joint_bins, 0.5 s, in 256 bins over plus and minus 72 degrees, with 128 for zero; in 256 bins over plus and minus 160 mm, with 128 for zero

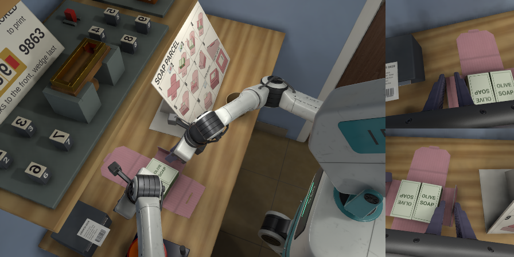R joints 79 16 -67 95 -124 98 68, 559 -26 49, 45 7 -89, 2 -100 -7, 23. L joints 107 36 -104 92 -97 68 59, 612 164 49, 45 -6 -89, -1 -100 6, 23. Torso joints 202. Base. Camera 262 387 980, 26 -48 -84, -89 -46 -1

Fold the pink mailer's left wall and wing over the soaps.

126 134 125 144 118 119 126 58 129 125 130 127 130 127 124 58 128 128 128 128
